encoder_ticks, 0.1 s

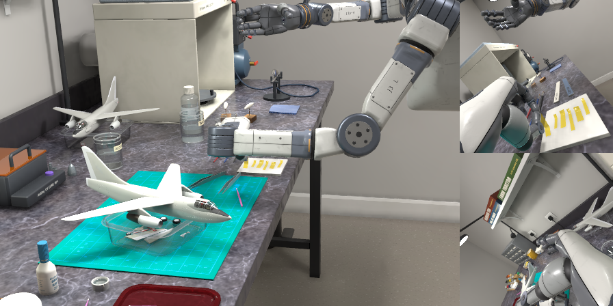R joints 57 70 -63 126 -103 2 -87, 435 -45 327, 1 100 2, 100 -1 0, 96, tips 15 -12 123, 21 106 124, 4 106 125, -13 107 122, -28 104 102. L joints 27 23 -4 64 97 -91 -84, 453 120 40, 2 -62 -79, -13 78 -61, 0, tips 17 -39 106, 19 -51 108, 6 -45 63, -10 -43 56, -22 -42 51. Torso joints 530. Camera 130 1482 505, 24 -92 -32, -97 -24 -4
2693,2847,1336,3478,875,2067,1054,96,15,-12,123,21,106,124,4,106,125,-13,107,122,-28,104,102,2359,2305,2003,2779,3150,1009,1088,0,17,-39,106,19,-51,108,6,-45,63,-10,-43,56,-22,-42,51,530

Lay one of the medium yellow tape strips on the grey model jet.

2693,2847,1336,3478,875,2067,1054,96,15,-12,123,21,106,124,4,106,125,-13,107,122,-28,104,102,2361,2323,1982,2857,3112,1024,1159,0,18,-42,104,20,-46,105,6,-45,64,-10,-43,56,-21,-42,52,530
